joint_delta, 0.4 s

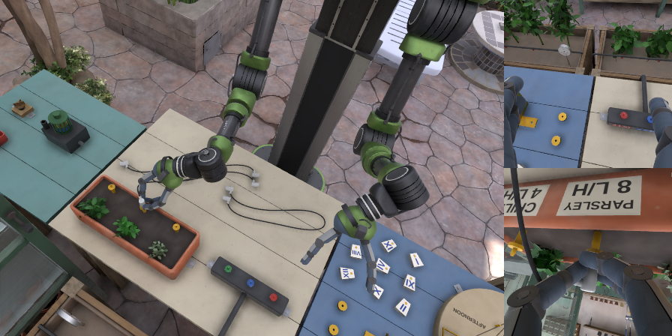R joints -14 22 73 -67 -80 -53, 722 -231 127, 65 -29 -70, 15 95 -26, 0, tips 0 -9 144, 12 -1 145, -12 15 147. L joints 15 17 114 40 -88 75, 676 304 302, 75 19 -63, 13 -98 -14, 126, tips 0 75 145, 12 -74 147, -12 -74 147. Torso joints 687. Base. Camera 1002 154 1006, -53 -18 -83, -51 85 14

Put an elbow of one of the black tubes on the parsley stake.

R500500491499503507500t500504499i500498499m500493498 B500500500
